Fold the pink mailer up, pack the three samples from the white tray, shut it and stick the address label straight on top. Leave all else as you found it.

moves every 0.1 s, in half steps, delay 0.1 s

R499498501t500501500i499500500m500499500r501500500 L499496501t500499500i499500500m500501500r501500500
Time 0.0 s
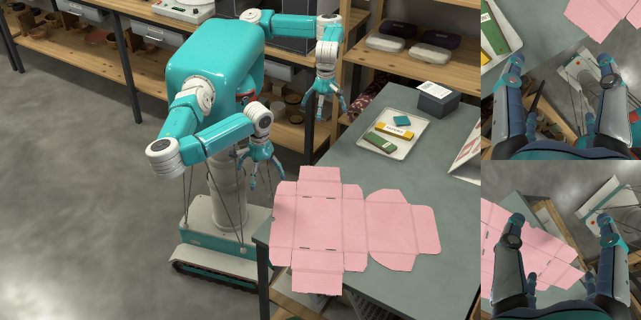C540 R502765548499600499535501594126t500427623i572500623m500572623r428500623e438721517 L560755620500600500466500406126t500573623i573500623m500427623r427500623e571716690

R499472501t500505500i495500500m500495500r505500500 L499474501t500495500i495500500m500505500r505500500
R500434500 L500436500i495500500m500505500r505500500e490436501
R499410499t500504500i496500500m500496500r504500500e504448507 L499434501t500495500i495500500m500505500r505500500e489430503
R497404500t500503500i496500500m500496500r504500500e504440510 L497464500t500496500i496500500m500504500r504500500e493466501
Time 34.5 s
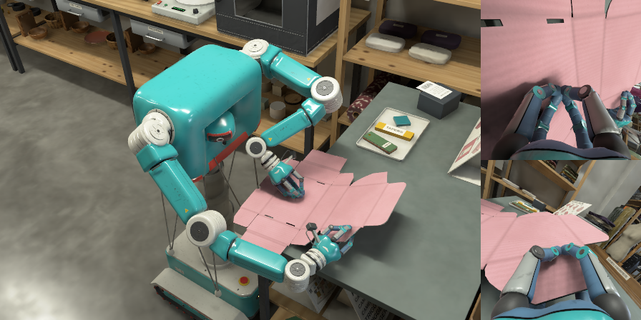C540 R562778496574492566566522428000t500494622i508500623m500507623r493500623e460771496 L534796554565564458575437521000t500508622i507500622m500495621r492500623e559733604

R452448534474498458500e452534499 Li497500498m500500499
R450452537474498458500e456532503 Lr504500498
R447458540476496460500e457532507 Li498500499
R444464540476496460500e459532509 Li498500499m500499500
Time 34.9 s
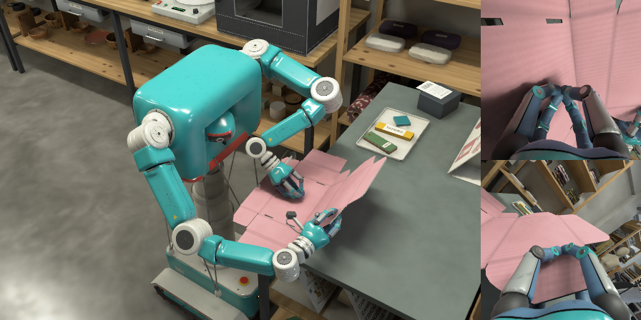C540 R551765502570483570567482428000t500494622i508500623m500507623r493500623e448780496 L534797554565564458575437520000t500508622i508500622m500496620r491500623e559733604

R441474542476498460500e459532512
R440482544474498461500t500528475 Lm500498500
R438490545474496461500 Lt500497499
R438498545475496463500 Li499500499
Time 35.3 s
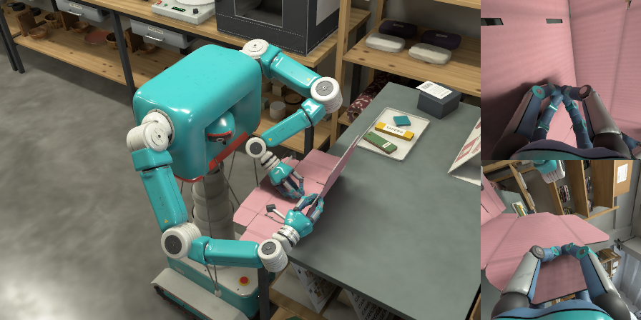C540 R541759509564477573558452434000t500494622i508500623m500507623r493500623e441785498 L534797554565564458575437520000t500508622i508500622m500496620r491500623e559733604

R438506545475498463500
R438514545474498461500
R440522544473498463500
R442530541474498464500 Lm500497501
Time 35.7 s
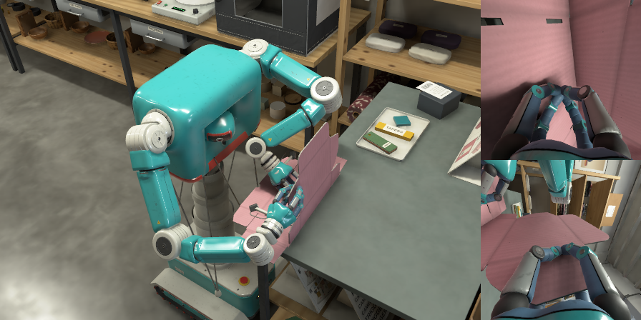C540 R527758518556473578539425446000t500494622i508500623m500507623r493500623e433791503 L534797554565564458575437521000t500507622i508500622m500496619r491500623e559733604

R447540540473498463500
R450546537473498463500t500529474i461500456
R454552536474498464500 Li499500500
R460554530475500465500
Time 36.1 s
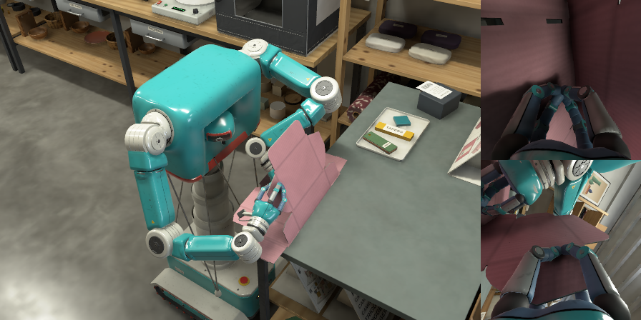C540 R514763526547473584513408463000t500494622i508500623m500507623r493500623e426797510 L534797554565563458575437521000t500507622i508500622m500496619r491500623e559733604

R474544522482500478500 Li500500499
R488528511490498493500
Lt500497499
R501516501 Lm500497501
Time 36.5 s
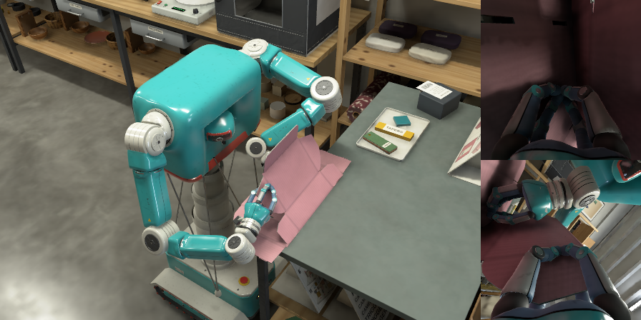C540 R508768530544474586495404473001t500494622i507500622m500508623r494500623e423800515 L534796554565563458575437521000t500507622i508500621m500497619r491500623e559733604

hold
R503514500498498504500t500525480i466500467m500464465r536500465
R520502489505498517500t500510494i484500490m500483490r517500490 Lt500496498
R539488477513498531500t500499500i501500500m500501500r499500500e519484468
R555478467519500540500t500498500i502500500m500502500r498500500 Li499500500
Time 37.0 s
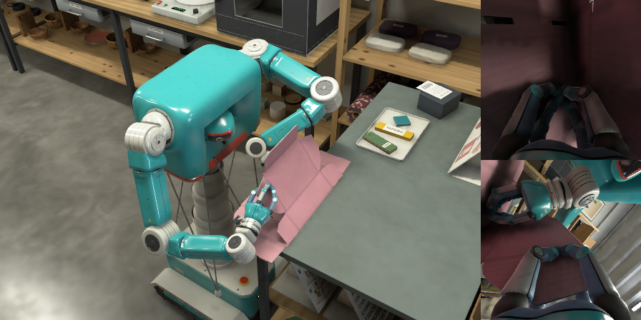C540 R510766529544474586502405470001t500493622i507500623m500508624r493500623e424798512 L534797554565563458575437521000t500507622i509500621m500496619r491500623e559733604

R559476466522500543500t500497500i502500500m500503500r497500500
R555474467524500540500t500497499i502500499m500503499r497500499
R555476467524500540500t500487500i511500499m500512499r487500499
R556482466524500540500t500484501i515500500m500513500r484500499
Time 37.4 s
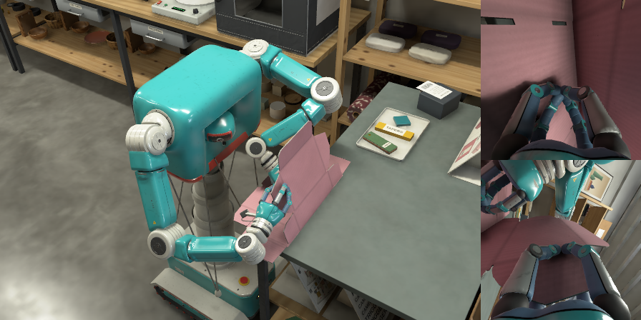C540 R520762523551474582526414456008t500490622i511500623m500511624r489500623e429795507 L534797554565564458575437521000t500507622i509500621m500496619r491500623e559733604

R557486465523502539500t500490501i511500500m500510500r484500499
R556492466523502539500i505500501r493500500
R555498465523500539500m500501500r500500501
R556504463523500539500
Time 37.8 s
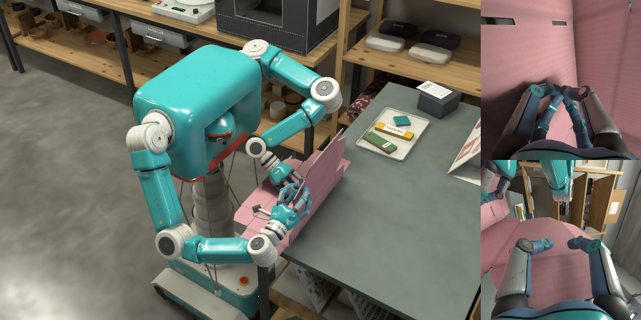C540 R533759515559475577548435442032t500477623i523500623m500523623r474500622e437789501 L534797554565564458575437521000t500507622i509500621m500496619r491500623e559733604

R555510465523500539500
R549514464523502536500r502500500
R539516463520502533500
R522518460518502527500
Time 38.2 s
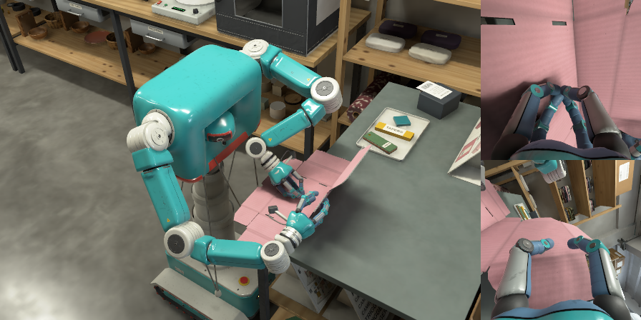C540 R545762507565478573563462432032t500477623i523500623m500523623r477500623e445783497 L534797554565564458575437521000t500507622i509500621m500496619r491500623e559733604

R504518455514502520500e502478482
R487518452508500514500e492482480
R473518448504500510500
R469518450504500507500
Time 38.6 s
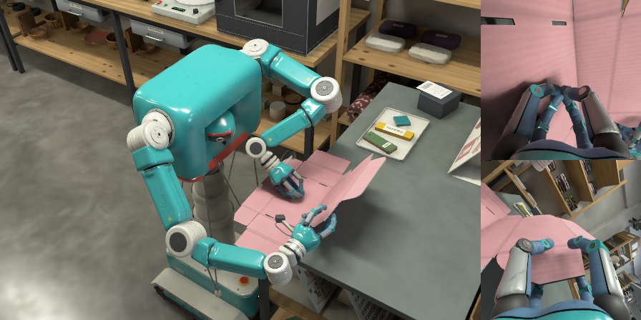C540 R546767496569482570568481429032t500477623i523500623m500523623r477500623e445778493 L534797554565564458575437521000t500507622i509500621m500496619r491500623e559733604

R469516450506500506500
R480510467
hold
hold
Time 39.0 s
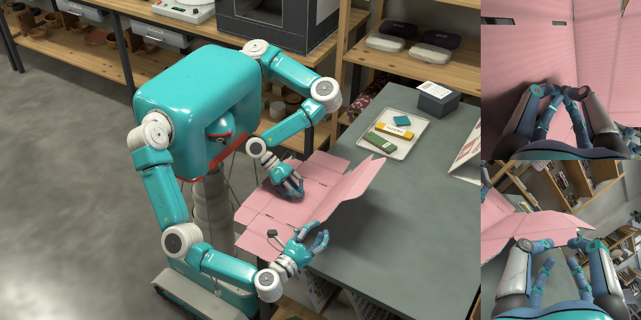C540 R540770487569482570568486428032t500477623i523500623m500523623r477500623e444777491 L534797554565564459575437521000t500507622i509500621m500496619r491500623e559733604

hold
hold
R489506497473498501500t500503500i497500500m500497500r503500500
R478512494448494500500t500504500i495500500m500495500r505500500
R472514491439490497500t500504500i495500500m500495500r505500500
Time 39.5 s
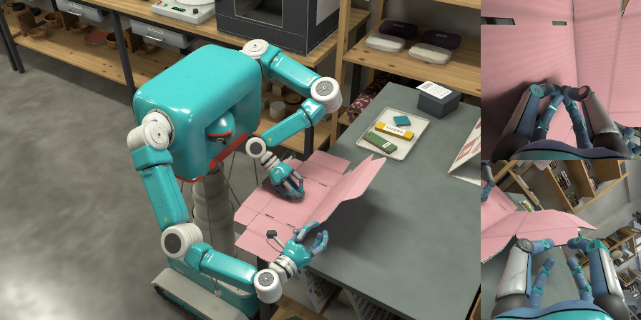C540 R539771487569492572569476432030t500478623i522500623m500522623r478500623e442774488 L534797554565564458575437521000t500507622i509500621m500496619r491500623e559733604

R473516492441486496500t500504500i495500500m500495500r505500500
R475514491442480497500t500504500i495500500m500495500r505500500
R475514491445474497500t500504500i495500500m500495500r505500500
R475516491446470496500t500504500i494500500m500495500r505500500
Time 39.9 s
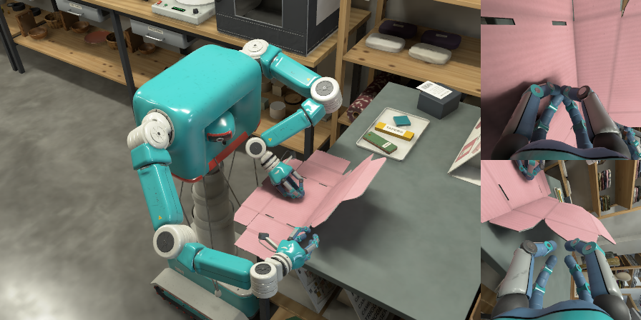C540 R533775485559524577575449458019t500483623i516500623m500516623r484500623e441766482 L534797554565564458575437521000t500507622i509500621m500496619r491500623e559733604

R476520492451470497500t500504501i494500500m500494500r505500500e506460480
R484534498463474499500t500504501i494500500m500494500r506500500
R496550510476482498500t500505500i494500500m500494500r506500500
R511554526489490500500t500506499i494500499m500494499r506500499
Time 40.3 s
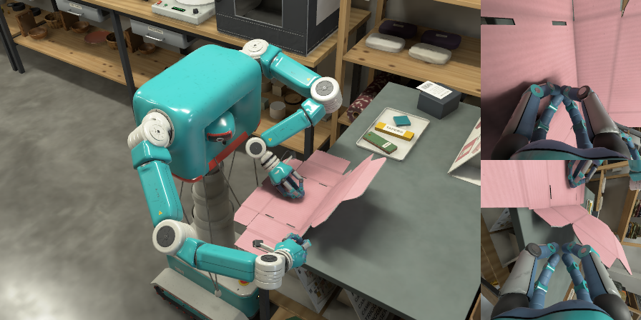C540 R529781484545547576579440490010t500487624i510500624m500511624r489500624e442761480 L534797554565564458575437521000t500507622i509500621m500496619r491500623e559733604

R522544537t500506499i494500499m500494499r506500499
R523526544500500500500t500505500
R516512546t500506500m500495499r505500499
R498500541500502500500t500505497i492500496m500492496r508500496
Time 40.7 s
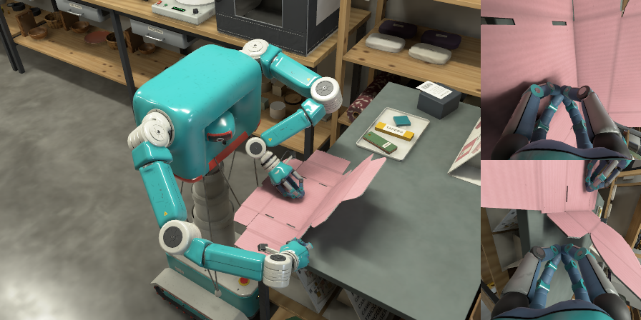C540 R532791491542551575579439497002t500492624i507500625m500508625r492500624e445765483 L534797554565564458575437521000t500507622i509500621m500496619r491500623e559733604

R482492536499506501500t500506496i490500495m500490495r510500495
R469490537497514503500t500506496m500490495
R467484537494522503500
R469480537491526505500r509500496
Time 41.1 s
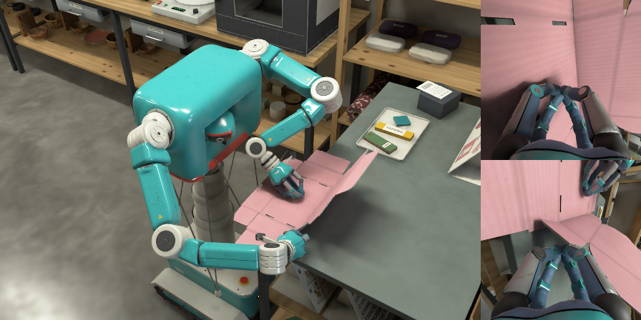C540 R529790500546552572580440493001t500493624i506500624m500507625r493500624e437770483 L534797554565564458575437521000t500507622i509500621m500496619r491500623e559733604

R475476540491528508500e441492487
R485476545488528511500
R495478547486526514500
R504482548485528517500
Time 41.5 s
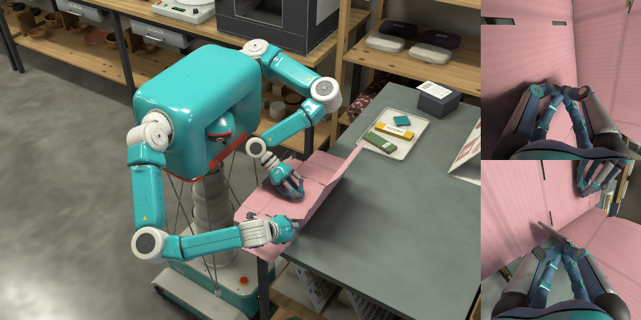C540 R525785509556561556581444480001t500493624i506500624m500507625r493500625e424767480 L534797554565564459575437521000t500507622i509500621m500496619r491500623e559733604

R513486548485532517500i492500496m500491495
R519492543487536518500
R524498540490540518500t500505497
R527502535490542518500r508500495
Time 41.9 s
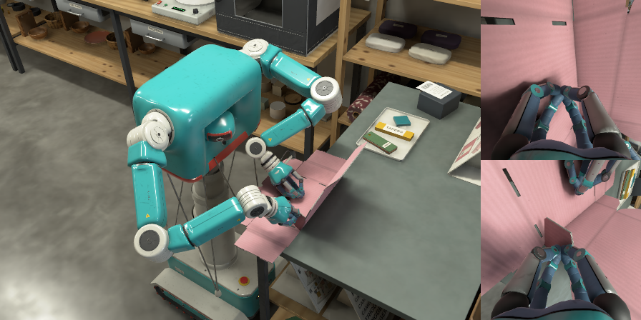C540 R527783518558572538581451468001t500493624i506500624m500507625r493500625e429764479 L534797554565564458575437521000t500507622i509500621m500496619r491500623e559733604

R528506529491542517500
R529510522494544517500
R528512518495544518500i492500496m500492496r508500496
R527512513495544518500
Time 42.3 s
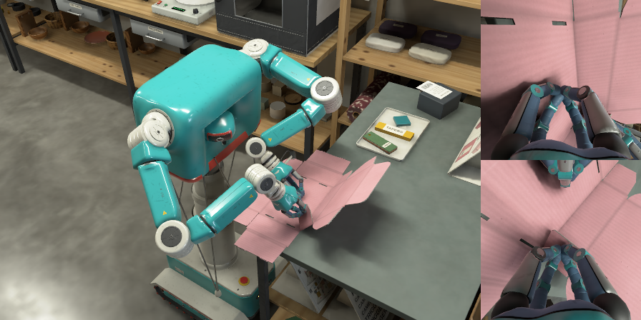C540 R533785524556581515574459446001t500492624i506500625m500507624r493500624e443765483 L534797554565564458575437521000t500507622i509500621m500496619r491500623e559733604

R524512510497544517500i493500496
R521512508500544517500r508500496
R518512505500540517500
R510506502500524511500m500493496
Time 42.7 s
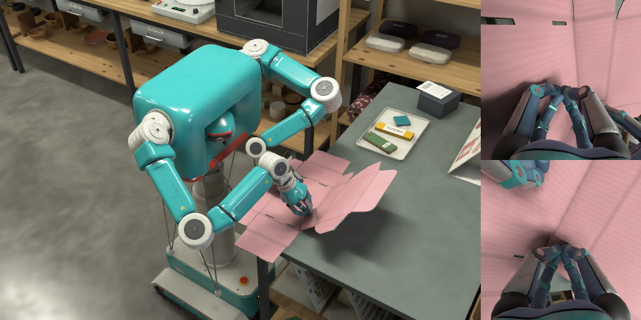C540 R539789526545589495555468423001t500493624i507500624m500507625r493500624e460765491 L534797554565564458575437521000t500507622i509500621m500496619r491500623e559733604

R503500500i493500496r507500496
Li499500500
R500498500500500500500m500493496
R500498500500498500500
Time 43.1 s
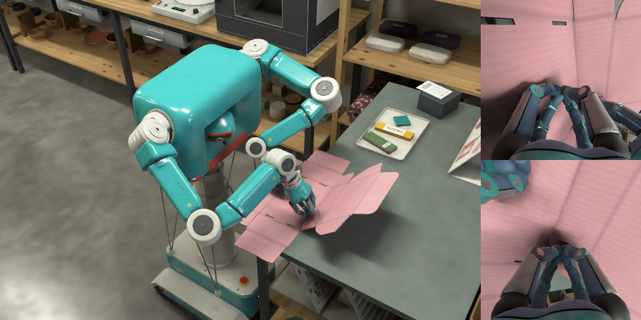C540 R539789526541591492551470419001t500493624i507500624m500507624r493500624e461765492 L534797554565564458575437521000t500507622i509500621m500496619r491500623e559733604

R499490501500480500500t500504497
R497482503499462501500
R496478507494456500500i494500496
R494480511490456498500 L501502504501500504500
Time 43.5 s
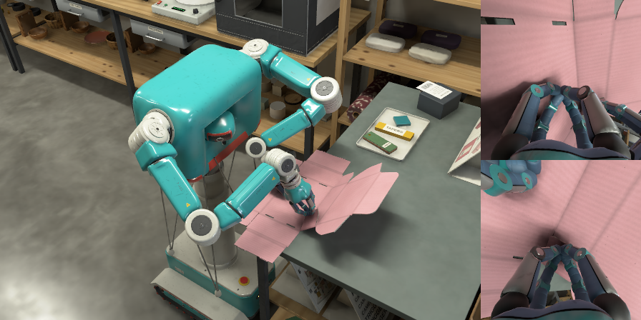C540 R539787527542591498565469430001t500492623i507500624m500507624r493500624e460762489 L534797554565564458575437521000t500507622i509500621m500496619r491500623e559733604

R490486515483458497500 L521474516492498521500
R485490517478462494500 L540442531483494541500
R485490522475464494500m500494496r506500496 L551430537476488548500i498500499
R482490522472464494500 L551442537475484549500
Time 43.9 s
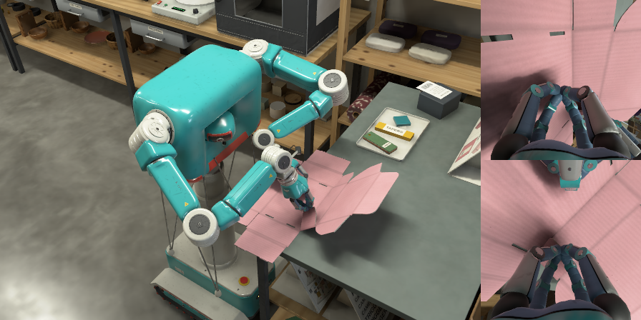C540 R537785529544590500579460454001t500492623i507500623m500507624r493500624e460760488 L538791557555571456583451526000t500506622i510500622m500494620r491500623e568729614

R483492519470466495500 L553458535472482549500i497500499m500501500
R484492521469466496500 L556468538472478549500
R485494522468464498500 L556474538473478550500
R487494518466462499500 L556476538475478552500
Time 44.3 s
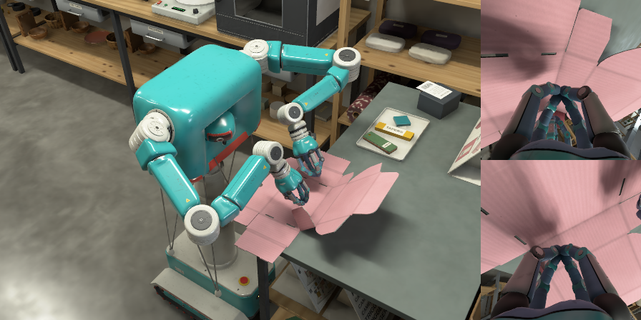C540 R534783534549587492586450486001t500492623i507500623m500507623r493500623e461756487 L550781565535577447589491544000t500506622i509500622m500494620r491500623e580726643

R490498515465460501500 L557476537478476552500
R493500515463458502500 L556478535480476552500i497500499
R494504511460458505500 L550486530485480553500
R497506511459458506500r506500497 L549492525487480556500r505500498
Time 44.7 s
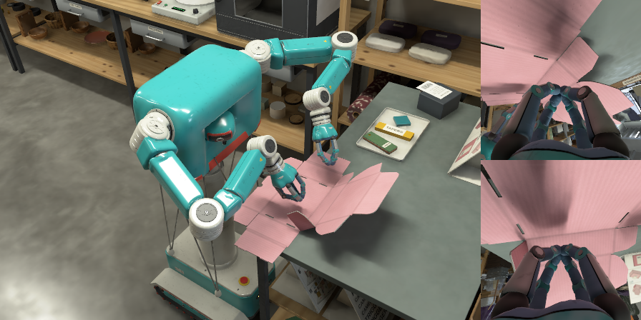C540 R532783538553583483583454531001t500492623i507500623m500507623r493500623e466749487 L563776573512576437573537558000t500506622i509500622m500494620r491500623e580724676

R497504511460456508500t500504498i495500497e525462506 L548502518492480558500r505500497
R497504511459456509500m500494497 L545510512494482558500
R497506508457458510500 L542516507499484557500i496500498
R497506511457458510500 L541518505501486559500
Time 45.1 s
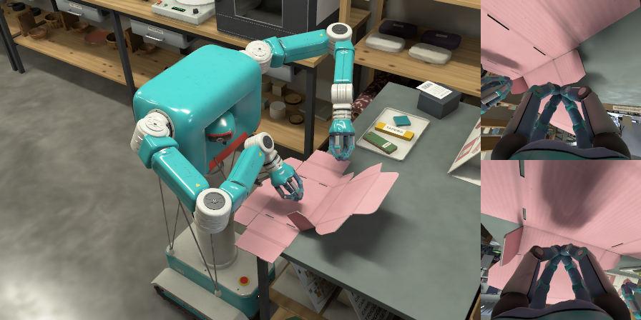C540 R532785540555580476571471564001t500492623i507500623m500507623r493500623e470743488 L572777576492573433546563563000t500506622i509500622m500494620r492500623e578724683

R497504511457460513500 L538520505503486561500
R497504511457460513500 L538518505504486560500
R497504511457460513500 L538518505507488560500
R495506513456460514500 L537520504510490560500e504544466
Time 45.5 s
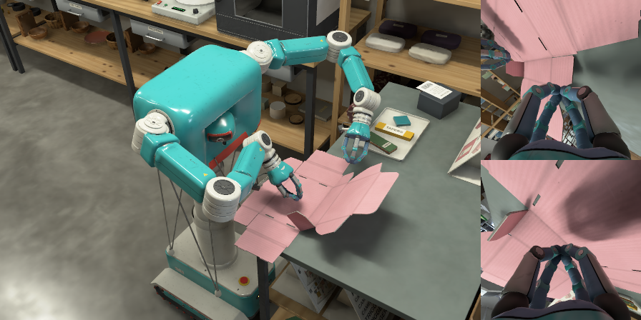C540 R531786542557575467544506590001t500492623i507500623m500507623r493500623e477734493 L582782577466564432502573568000t500506622i509500622m500494621r492500623e579736680

R497506511457462516500r505500497 L537520504511490558500e504538458
R497506511457464516500 L537516504510490554500
R497510511460466516500m500495497 L523510503508494534500
R497514511464468515500
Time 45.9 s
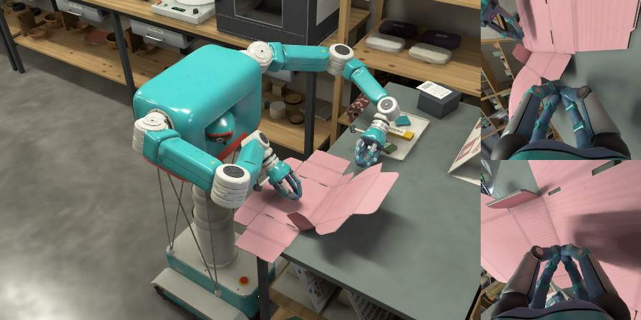C540 R531788544559570460515539591001t500492623i507500623m500507623r493500623e484728499 L590786578446551433469562572000t500506622i509500622m500494621r492500623e579743672

R498518510467470512500
R498520510471474511500t500503498 Lr505500498
R498524507480482508500
R498524504487488504500
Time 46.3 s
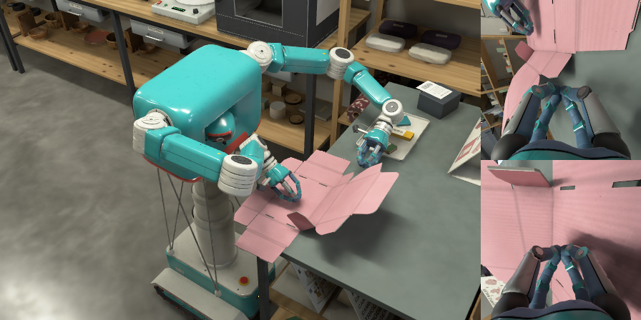C540 R531792546562566457494558581002t500492623i507500623m500508623r493500623e487727504 L590786578445550433468561572000t500506622i509500622m500494621r492500623e579743672

R497526503493494501500
R499524501
R499518501t500501500i501500500m500501500r501500500
R499516499m500503501r501500500
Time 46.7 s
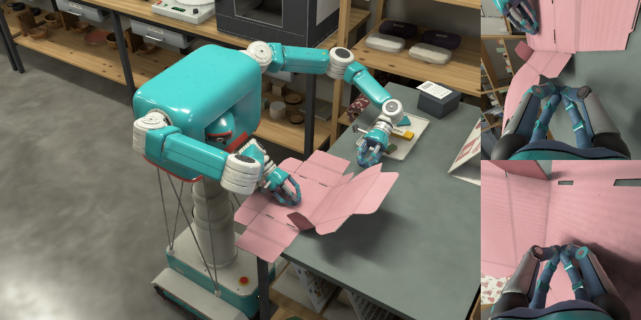C540 R531797547564563456489563577000t500492623i507500623m500505622r492500623e488729506 L590786578446550433468561572000t500506622i509500622m500494621r492500623e579743672

Rm500504501
Rt500502499i501500500r502500499
Rt500503499
Rt500501500i503500501m500507502r500500499
Rt500501498i502500498m500505499r504500496
Ri501500498 L503498500r506500497
hold
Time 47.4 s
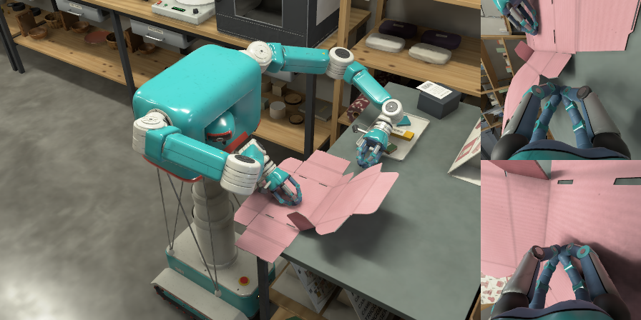C540 R531797547564564457489563577000t500492622i508500621m500503618r491500623e488729506 L590786578446550433468561572000t500506622i509500622m500494621r492500623e579743672

Ri501500500
Rt500502499
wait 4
Rt500503499
hold
Rr505500498
hold
Rt500503499 L497504494
L488518476
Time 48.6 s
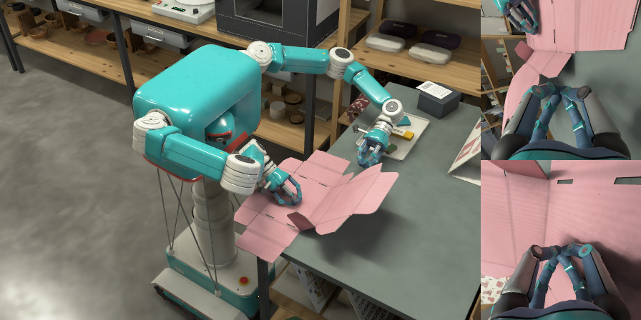C540 R531797547564564457489563577000t500492622i508500620m500503617r491500623e488729506 L590786578446550433468561572000t500506622i509500622m500494621r492500623e579743672

L478532460
Rr505500497 L474532458
L472522468500498500500
L466504485
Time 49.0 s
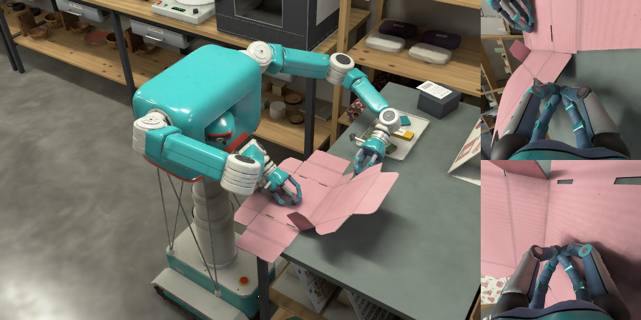C540 R531797547564564457489563577000t500493622i508500620m500503617r491500623e488729506 L586792571445550433468561572000t500506622i509500622m500494621r492500623e579747667

L458492502500496500500i497500499e501486527
Ri501500501 L449486510504486499500
Rm500506503r506500498 L442486511509478497500i499500500
L440484507509476495500
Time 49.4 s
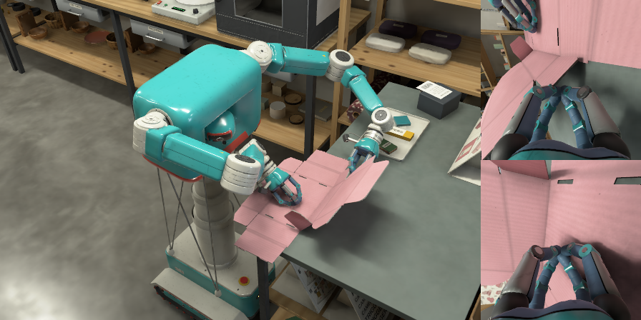C540 R531797547564564457489563577000t500493622i508500620m500502617r491500622e488729506 L579789572452552429462561570002t500507622i507500621m500492621r492500623e579742675

Rr506500497 L453470500512472492500i498500499
Rr506500497 L459466495516472490500
L461470485517476492500
L468478481516478493500e510406458
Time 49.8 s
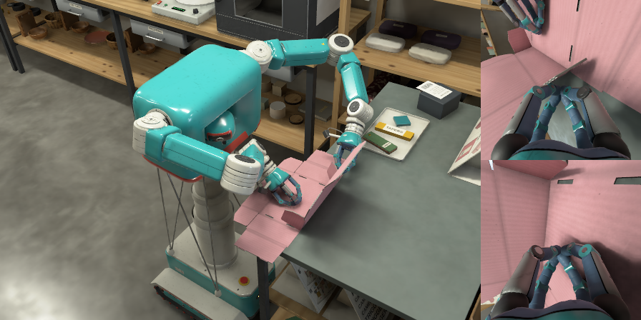C540 R531797547564564457489563577000t500492622i508500620m500503617r491500623e488729506 L570785571467560427453557568001t500507622i507500622m500492621r492500623e580731678

L475486480514478495500e503402442
L478488480516478496500t500497498e496402432
L483494483514480498500e493426440
L486496483511480497500
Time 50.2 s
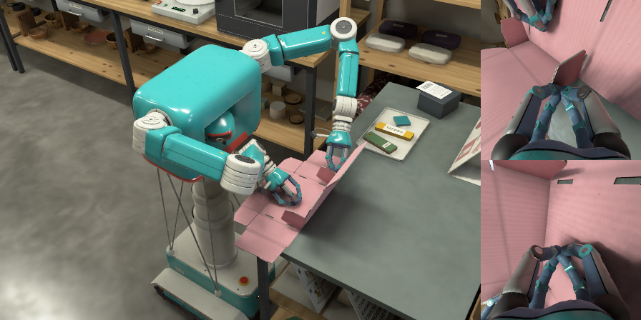C540 R531797547564564457489563577000t500492622i508500620m500503617r491500623e488729506 L563782567482569430443551565002t500507622i507500622m500492621r492500623e580707664

L486498483510480499500
L489498480510480499500
Rr507500497 L486502474513472499500i499500499m500503498
L485508467517462498500
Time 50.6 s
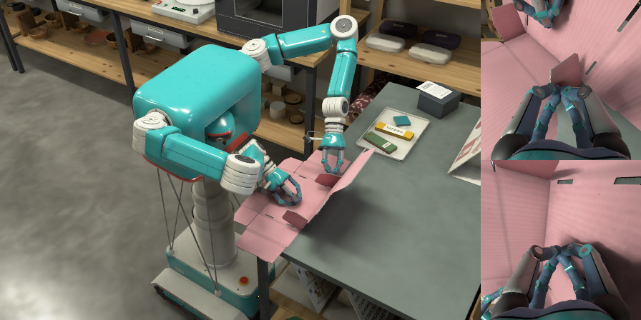C540 R531797547564564457489563577000t500492622i508500620m500503617r491500623e488729506 L560782564491574434436547561002t500507622i507500622m500492621r492500623e580707660

L487512463518456499500
L490512463518456502500m500503499
L492516469518456505500e488504423
L495518474518456505500
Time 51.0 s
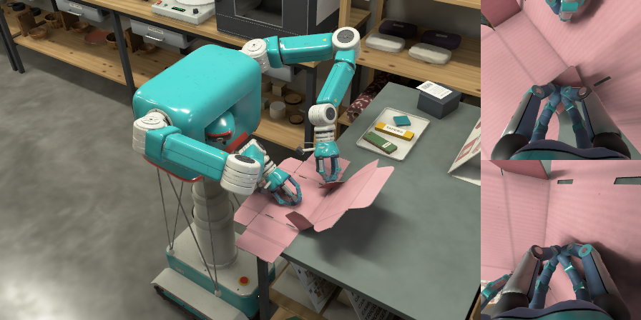C540 R531797547564564457489563577000t500492622i508500620m500503617r491500623e488729506 L558785556511584446418538543001t500507622i508500622m500492621r492500623e579712642

L498514480515460505500
L498512483515466505500
L496500490511488503500t500498499
L490486498507518502500
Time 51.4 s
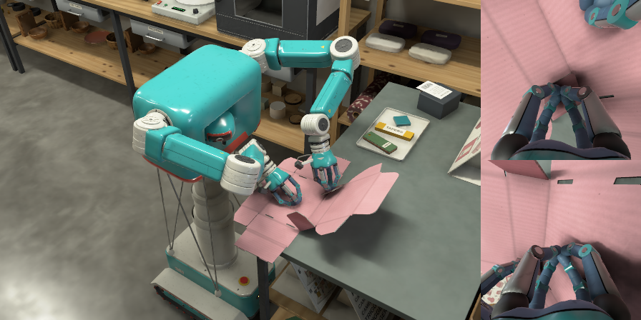C540 R531797547564564457489563577000t500492622i508500620m500503617r491500623e488729506 L557788552521590461408531523001t500507622i508500622m500492621r492500623e576713632

L484476507504536499500
L479472509504544499500i498500499
Rr508500496 L473470512507548499500
L470466515509548497500e498472513
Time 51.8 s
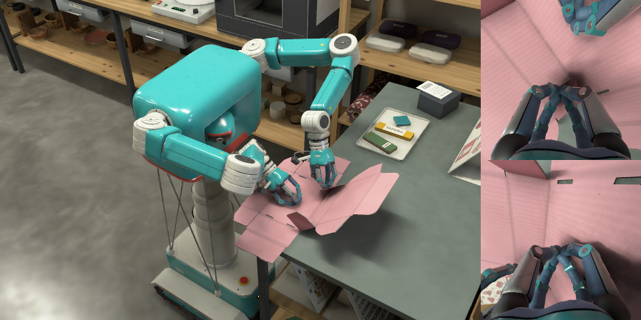C540 R531797547564564457489563577000t500492622i508500620m500503617r491500623e488729506 L553783553511591461418530548001t500507622i508500622m500492621r492500623e577709635

L468468516509548495500i497500499e494470506
L473474518513550490500e493470501
L478480521517552486500
L484482521519554482500
